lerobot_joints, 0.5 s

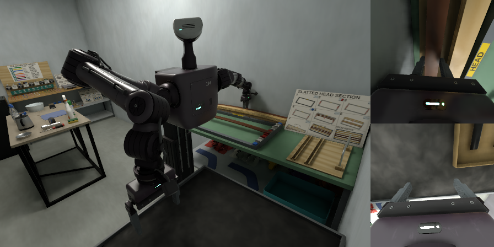R joints -4 124 -7 107 -69 29 111, 387 -474 1043, 0 0 -100, 0 -100 0, 110. L joints 113 109 140 14 42 61 -67, -101 820 848, 0 0 -100, 2 -100 0, 38. Torso joints 734. Base. Camera 708 -632 1441, -69 60 -40, 68 72 -9
{"right_j1.pos": -3.8, "right_j2.pos": 123.6, "right_j3.pos": -6.8, "right_j4.pos": 106.7, "right_j5.pos": -68.9, "right_j6.pos": 28.9, "right_j7.pos": 111.2, "right_grip.pos": 100, "left_j1.pos": 112.8, "left_j2.pos": 109.4, "left_j3.pos": 139.6, "left_j4.pos": 14.3, "left_j5.pos": 41.5, "left_j6.pos": 61.3, "left_j7.pos": -66.6, "left_grip.pos": 34, "t1.pos": 734.3, "forward.pos": 0.0, "left.pos": 0.0, "turn_left.pos": 0.0}

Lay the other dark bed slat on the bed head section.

{"right_j1.pos": -4.0, "right_j2.pos": 123.6, "right_j3.pos": -6.7, "right_j4.pos": 106.6, "right_j5.pos": -68.8, "right_j6.pos": 28.9, "right_j7.pos": 111.3, "right_grip.pos": 100, "left_j1.pos": 97.5, "left_j2.pos": 105.1, "left_j3.pos": 126.8, "left_j4.pos": 17.3, "left_j5.pos": 71.5, "left_j6.pos": 40.8, "left_j7.pos": -39.4, "left_grip.pos": 0, "t1.pos": 734.5, "forward.pos": -0.1, "left.pos": 0.0, "turn_left.pos": 0.0}
